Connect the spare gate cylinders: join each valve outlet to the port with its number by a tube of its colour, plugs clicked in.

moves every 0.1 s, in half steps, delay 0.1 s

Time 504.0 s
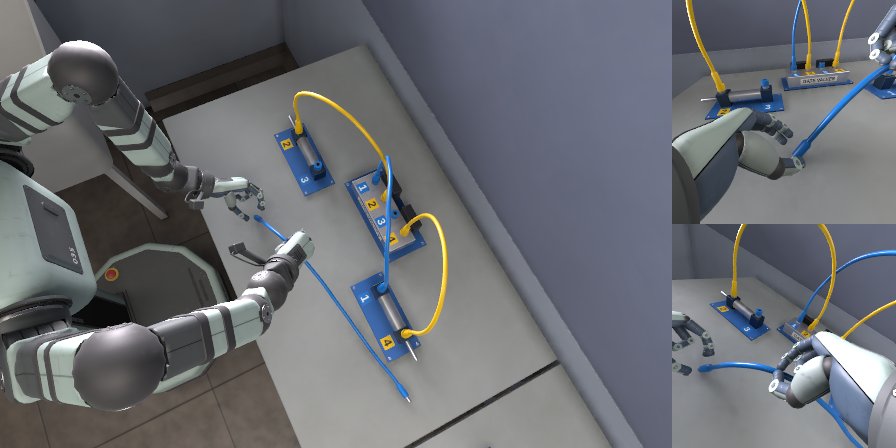C572 R486722311473590535579500561000t514531593i516543592m505538552r491537547e447627250 L464743335546572448426499433029t513482605i520440605m505440605r492466556e413641354

L502502496
hold
hold
hold
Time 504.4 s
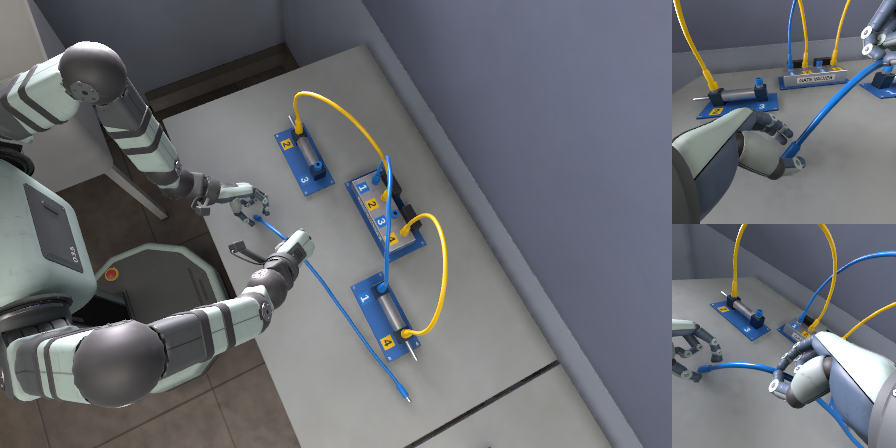C572 R486722311473590535579500561000t514531593i516543592m505538552r491537547e447627250 L466744334546572449426500433029t513482605i520440605m505440605r492466556e414643355

L498500500500498500500t500497500i500501500m500502500e502504506
L498502498502498502500t500494500i500504500m500505500e503506510
Lt500494500m500505500e502506508
Li500504500m500505500
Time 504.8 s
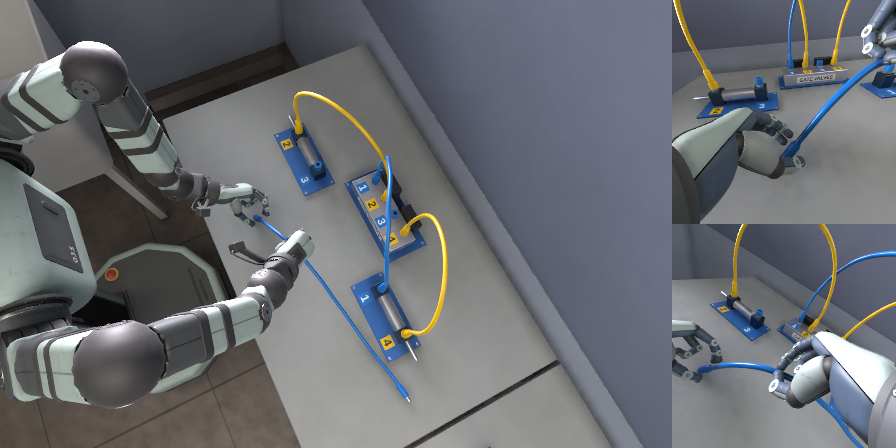C572 R486722311473590535579500561000t514531593i516543592m505538552r491537547e447627250 L466745333546573449427499432025t513479605i520441605m505442605r492466556e415644356

Lt500499500i500500501m500501500
Lt500495499i500502500m500503499r500500499
Lt500499500i500501500m500501500r500501500
Lt500499500i500502500m500501500
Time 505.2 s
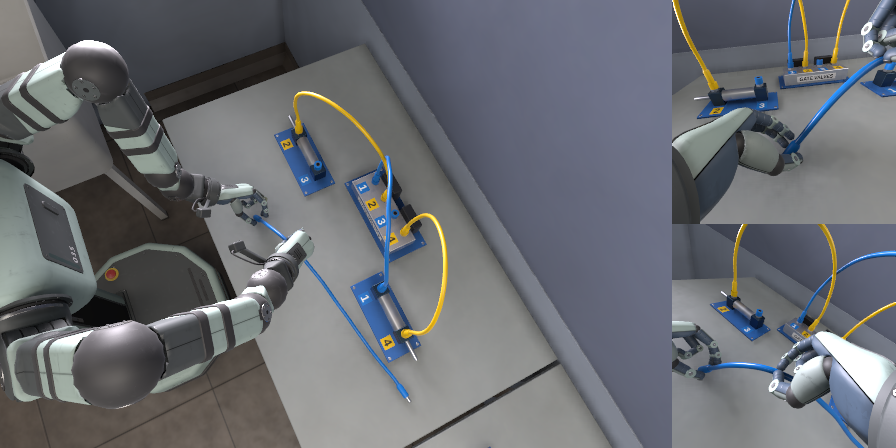C572 R486722311473590535579500561000t514531593i516543592m505538552r491537547e447627250 L466745333546573450427499432018t513475605i520444606m505446605r492466555e414644356

Lt500501500i500502500
hold
Lr500499500
L498500500e501506510
Le503508516
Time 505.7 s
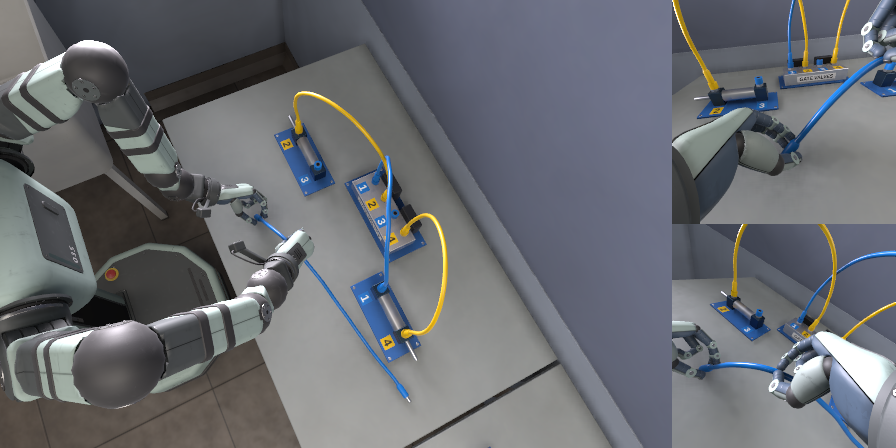C572 R486722311473590535579500561000t514531593i516543592m505538552r491537547e447627250 L466745333546573450427499432015t513474604i520447605m505447605r492467556e414644356

L498500500
hold
L498500500
hold
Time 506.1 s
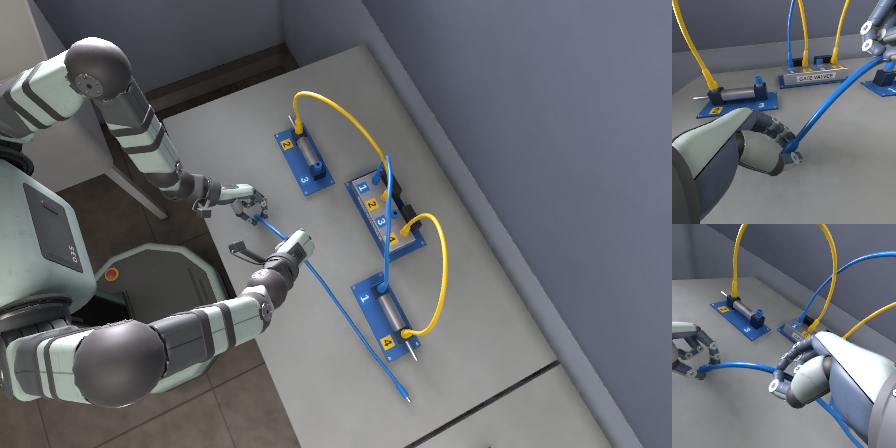C572 R486722311473590535579500561000t514531593i516543592m505538552r491537547e447627250 L466745333546573450427499432015t513474604i520447605m505447605r492466556e415645358

Lt500502500i500498500m500498500
L498496502e499504512
Lt500502500e499506520
hold
L496498500
